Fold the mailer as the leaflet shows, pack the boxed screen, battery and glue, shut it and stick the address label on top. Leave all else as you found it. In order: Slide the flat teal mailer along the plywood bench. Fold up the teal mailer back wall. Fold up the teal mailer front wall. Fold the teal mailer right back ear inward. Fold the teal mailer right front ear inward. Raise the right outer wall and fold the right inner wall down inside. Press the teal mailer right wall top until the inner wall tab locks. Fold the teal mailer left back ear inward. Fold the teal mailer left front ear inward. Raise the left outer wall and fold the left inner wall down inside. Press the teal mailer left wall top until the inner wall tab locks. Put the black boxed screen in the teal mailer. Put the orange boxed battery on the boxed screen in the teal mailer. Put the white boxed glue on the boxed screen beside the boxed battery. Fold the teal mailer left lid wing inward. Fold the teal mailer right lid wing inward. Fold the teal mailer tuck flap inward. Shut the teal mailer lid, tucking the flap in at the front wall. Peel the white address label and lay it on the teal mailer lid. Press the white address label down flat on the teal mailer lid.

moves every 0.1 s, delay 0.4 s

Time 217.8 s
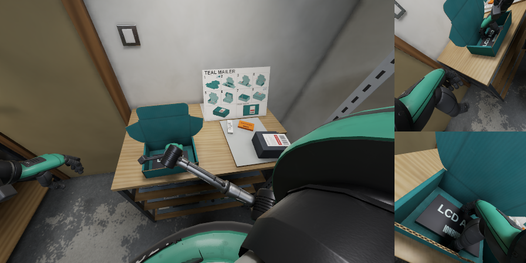C548 R472646334500600501482499598095t516492624i521603625m504603625r488603622l472602604e553605272 L395612298500600500463500407044t515483625i521424626m504424625r487423621l472421609e394577195 E471546

Rm499501500
Rt500497499
Rt500497499m499500500
Rt500497499
R501493499
R501473498t500497499
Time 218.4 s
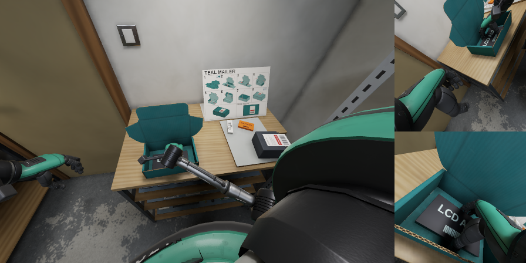C548 R472646334500600501482499598096t515492624i521603625m504604625r488603622l472602604e553605272 L395612298500600500463500407044t515483625i521424626m504424625r487423621l472421609e394577195 E471546

R501455498t501497499m501499500
R504449497t500499500
R514455497t500501500
R531467498e521497503
R546480500t500506501i500495500m500496500r500495500l500497502
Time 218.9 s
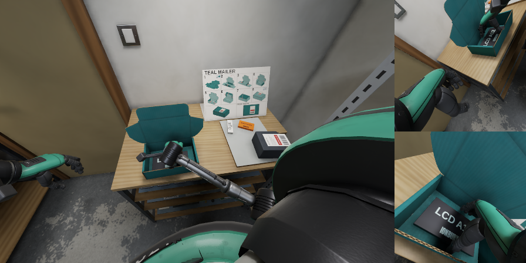C548 R472638334500600501482499598096t515490623i521603625m503604625r488603622l472602604e553605272 L395612298500600499463500407044t515483625i521424626m504424625r487423621l472421609e394577194 E471546

R552488505500503500500t500507501i500494500m500495500l500496502
R552493508499506500500t500507501i500495500m500495500r500495500
R551496511499508499500t500505500i500495500m500495500r500495500l500498501
R551498512500508499500t500504500m500495500
R552498513500509499500t500502500i500498500m500499500r500497500l500497502
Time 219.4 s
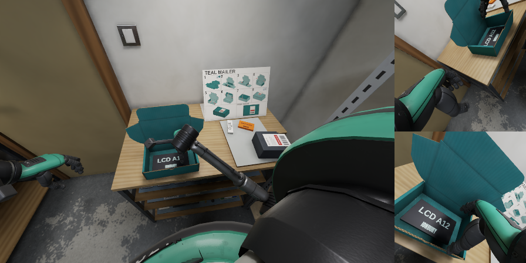C548 R487621333500600500482500598092t515493624i521600626m504601625r488601622l472601604e561604273 L395613298500600500463500407044t515483625i521424626m504424625r487423621l472421609e394577195 E471546

R552498513500509499500i500499500m500499500l500501500
R552498513500509500500m500499500l500497501
R551498514500509500500e523489488
R548498518500509499500
R544500525501509499500l501498501
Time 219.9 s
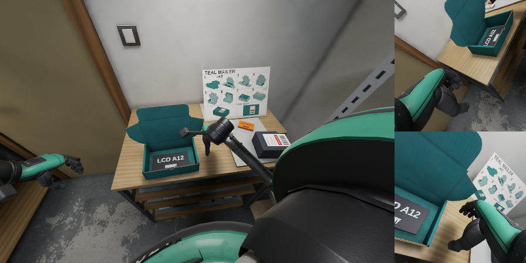C548 R515619340500600500497500600079t515500625i521594625m504595625r488594621l472597606e578600266 L395613298500600500463500407044t515483625i521424626m504424625r487423621l472421609e394578195 E471546

R539502534500509500500
R535503539500509500500
R534502542500510499500l500501500
R534502542501510499500
R534503541501509500500
